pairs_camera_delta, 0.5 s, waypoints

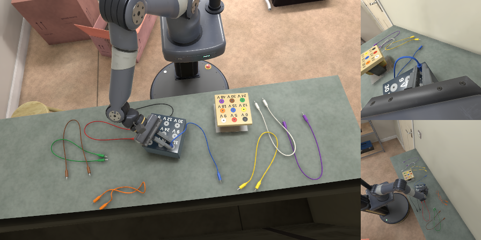R -42 90 877, 78 55 28, -48 83 -28, 9. Base. Camera 968, -8 -36 -93

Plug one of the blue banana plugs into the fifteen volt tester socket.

position x=+1 y=+4 z=+13 rotation rx=+0.5 ry=-0.4 rz=+0.0 grip=-9 | base forward=+0 left=+0 turn_left=+0.0
